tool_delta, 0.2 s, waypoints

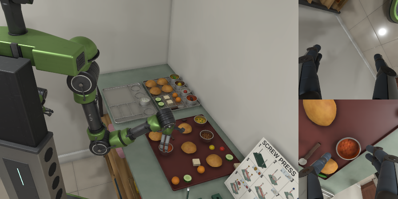R 121 1073 1078, 0 100 0, -30 0 -95, 86, tips 0 -53 146, 12 51 147, -12 51 147. L -658 1268 1459, 3 93 37, -35 36 -87, 126, tips 0 75 145, 12 -74 147, -12 -74 147. Base. Camera 2002, 2 59 80, 100 -3 0

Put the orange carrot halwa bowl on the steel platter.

R500500530500500500502t500499500i500501500m500501500 L500500501500500499500 B500500500
